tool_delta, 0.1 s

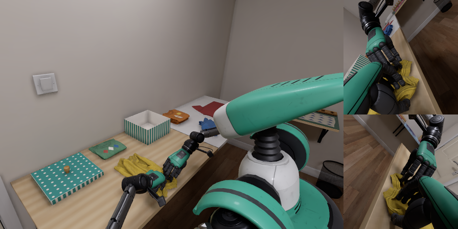R 37 624 670, -27 96 -6, -63 -22 -75, 28, tips 15 25 124, 21 68 126, 4 69 126, -13 69 121, -28 70 110. L -32 623 583, -1 96 28, -58 22 -79, 28, tips 15 -25 124, 21 -68 125, 4 -69 125, -13 -68 122, -28 -71 109. Base. Camera 648, 2 41 91, 100 -5 0

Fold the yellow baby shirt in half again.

R501499504500500500501t500499500i500501499m500500500l500500500 L501500504499501500501t500500500i500500500m500501500r500500500l500500500 B500500500
